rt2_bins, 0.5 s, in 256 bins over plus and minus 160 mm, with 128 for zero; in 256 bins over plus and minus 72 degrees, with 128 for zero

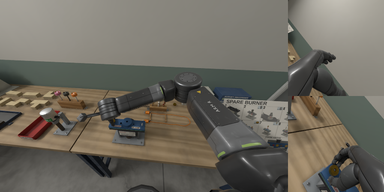R 453 63 975, 0 0 -100, 100 10 0, 31, tips 15 23 124, 24 70 125, 5 69 125, -10 43 56, -22 42 51. L 332 185 1447, 70 -70 -8, -70 -68 -19, 96, tips 15 12 123, 21 -106 124, 4 -106 125, -13 -107 122, -28 -104 102. Base. Head -15 38. Camera 83 -20 1429, 75 -21 -63, -26 -97 1

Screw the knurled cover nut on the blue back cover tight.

0 128 128 128 128 128 214 171 128 128 128 128 128 128 129 129 128 128 126 134 128 127 134 128 128 128 128 128 128 0 128 128 128 128 128 128 128 128 128 128 128 128 128 128 128 128 128 128 128 128
